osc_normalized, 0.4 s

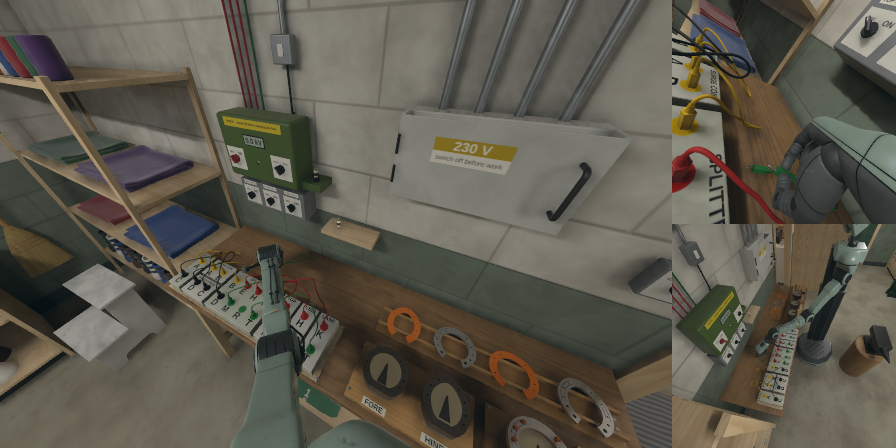R 642 -544 55, 4 -9 -99, 71 -70 10, 0, tips 22 43 129, 25 67 132, 8 52 78, -13 50 71. Base. Head -62 38. Camera 71 -76 839, 37 -70 -62, -88 -47 0

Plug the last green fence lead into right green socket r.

[0.114, -0.095, 0.351, -0.074, 0.183, 0.615, 1.00, 0.000, 0.000, 0.000, 0.000, 0.000, 0.000, 0.000, 0.007, -0.010, 0.000, 0.011, -0.021, 0.000, 0.000, 0.000, 0.000, 0.000]
